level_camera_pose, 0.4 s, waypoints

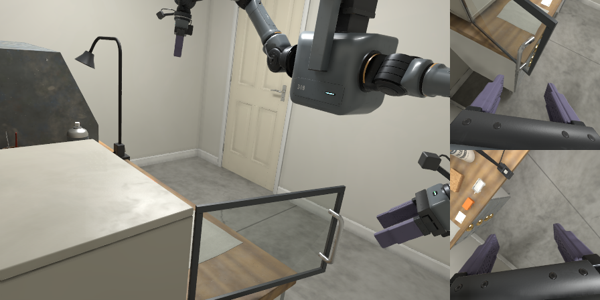R -185 49 1340, -7 99 -9, -14 8 99, 94. L 341 300 538, -63 71 33, 47 0 88, 71. Base. Camera 469, 3 31 95, 99 -11 0
R454512585493599491486508599094 L585575384437571533547500588071 B500500500

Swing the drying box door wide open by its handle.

done
